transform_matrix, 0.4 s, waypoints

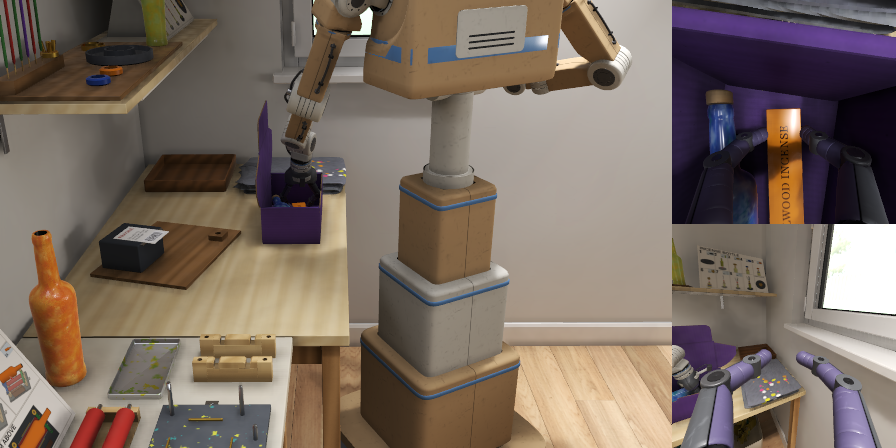R 377 -229 386, 82 57 2, 57 -82 0, 28, tips 0 -23 146, 0 22 147. L 424 214 23, 32 -10 -94, -31 -95 0, 34, tips 0 26 146, 0 -25 146. Base. Camera -1385 1072 833, 81 -44 -40, -48 -88 -1
right matrix: -0.020 0.573 0.819 0.377 -0.014 -0.820 0.573 -0.229 1.000 0.000 0.024 0.386; gripper: 0.028; thumb: 0.000 -0.023 0.146; index: 0.000 0.022 0.147
left matrix: 0.896 -0.307 0.322 0.424 -0.289 -0.952 -0.103 0.214 0.338 -0.001 -0.941 0.023; gripper: 0.034; thumb: 0.000 0.026 0.146; index: 0.000 -0.025 0.146
base: 0.000 0.000 0.000

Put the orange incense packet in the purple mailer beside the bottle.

right matrix: -0.020 0.573 0.819 0.376 -0.012 -0.820 0.573 -0.229 1.000 0.001 0.023 0.386
left matrix: 0.895 -0.306 0.323 0.424 -0.289 -0.952 -0.101 0.214 0.339 -0.003 -0.941 0.023; gripper: 0.041; thumb: 0.000 0.029 0.146; index: 0.000 -0.028 0.146
